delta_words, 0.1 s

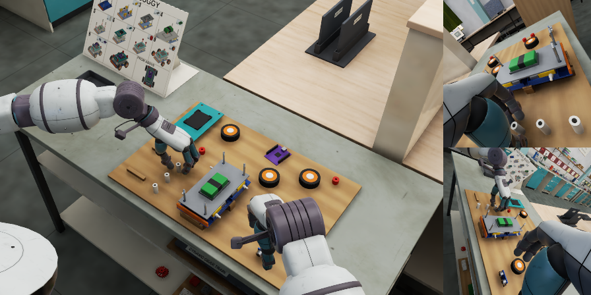R 86 915 594, 0 100 0, -12 0 99, 85, tips 21 6 153, 34 110 155, 9 111 155. L -133 1098 975, 4 100 0, -98 4 21, 25, tips 22 -36 153, 34 -81 155, 9 -80 155. Base. Camera 1905, 0 72 69, 100 0 0

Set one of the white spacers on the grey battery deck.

R right 0 close 1t500500500i500501500m500500500 L down 1 tipaway 0 close 1t500500500i500500500m500501500 B500500500
